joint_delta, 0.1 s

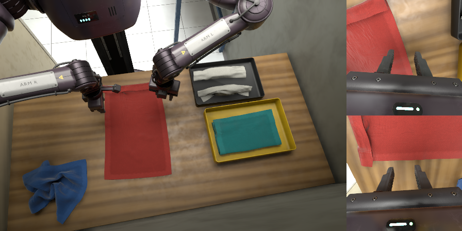R joints 88 31 -116 130 -70 -18 106, 279 -102 107, 0 0 -100, 99 -17 0, 42. L joints 87 44 -112 126 -72 -16 -41, 322 152 110, 0 0 -100, 52 86 0, 42. Torso joints 804. Base. Camera 701 29 1012, -30 14 -94, 32 95 3

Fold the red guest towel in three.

R507512505487500515476500 L498500516475493515569500 B500500500
